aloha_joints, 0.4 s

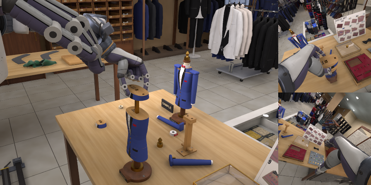R joints 112 100 -79 114 103 -65 -2, 449 -431 1367, 32 11 -94, 89 32 34, 96, tips 15 -12 123, 21 106 124, 4 106 125, -13 107 122, -28 104 102. L joints 80 27 -83 115 40 -93 123, 550 12 1169, 21 -37 -91, -86 -50 0, 30, tips 16 -15 124, 16 -76 125, 6 -45 62, -10 -43 56, -22 -42 51. Torso joints 857. Camera 551 -670 1458, 1 92 -40, 100 -1 0
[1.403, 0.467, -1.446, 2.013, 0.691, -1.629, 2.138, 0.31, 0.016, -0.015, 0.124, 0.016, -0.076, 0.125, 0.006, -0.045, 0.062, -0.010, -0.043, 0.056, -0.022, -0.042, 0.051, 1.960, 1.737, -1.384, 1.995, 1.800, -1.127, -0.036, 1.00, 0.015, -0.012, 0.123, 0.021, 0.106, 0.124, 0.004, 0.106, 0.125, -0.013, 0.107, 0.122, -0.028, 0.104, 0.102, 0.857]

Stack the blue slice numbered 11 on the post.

[1.332, 0.472, -1.529, 1.992, 0.586, -1.557, 2.182, 0.16, 0.017, -0.036, 0.120, 0.017, -0.056, 0.120, 0.006, -0.045, 0.062, -0.011, -0.042, 0.056, -0.022, -0.042, 0.051, 1.962, 1.735, -1.380, 1.992, 1.802, -1.133, -0.036, 1.00, 0.015, -0.012, 0.123, 0.021, 0.106, 0.124, 0.004, 0.106, 0.125, -0.013, 0.107, 0.122, -0.028, 0.104, 0.102, 0.855]
